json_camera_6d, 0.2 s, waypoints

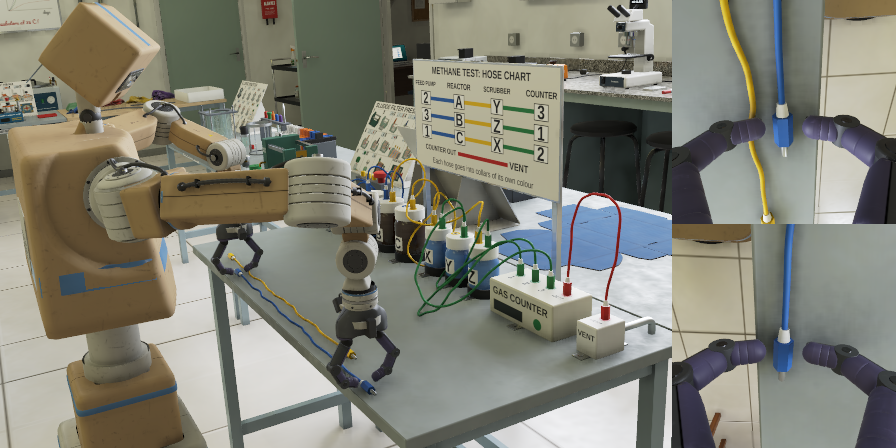R 51 276 1267, 7 96 28, 90 -18 41, 26, tips 0 -22 130, 0 21 131. L -246 125 1867, 7 96 28, -90 18 -39, 27, tips 0 22 130, 0 -21 131. Base. Camera 629, -7 -96 -28
{"right": {"position": [0.051, 0.276, 1.267], "rotation": [-0.440, -0.220, 0.871, 0.895, -0.180, 0.407], "gripper": 0.026, "thumb": [0.000, -0.022, 0.130], "index": [0.000, 0.021, 0.131]}, "left": {"position": [-0.246, 0.125, 1.867], "rotation": [0.425, 0.225, -0.877, -0.903, 0.176, -0.392], "gripper": 0.027, "thumb": [0.000, 0.022, 0.130], "index": [0.000, -0.021, 0.131]}, "base": [0.000, 0.000, 0.000]}

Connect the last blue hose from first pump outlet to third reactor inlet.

{"right": {"position": [0.051, 0.281, 1.269], "rotation": [-0.441, -0.221, 0.870, 0.895, -0.183, 0.407], "gripper": 0.026, "thumb": [0.000, -0.022, 0.130], "index": [0.000, 0.022, 0.130]}, "left": {"position": [-0.245, 0.130, 1.868], "rotation": [0.424, 0.225, -0.877, -0.903, 0.181, -0.390], "gripper": 0.027, "thumb": [0.000, 0.022, 0.129], "index": [0.000, -0.022, 0.130]}, "base": [0.000, 0.000, 0.000]}
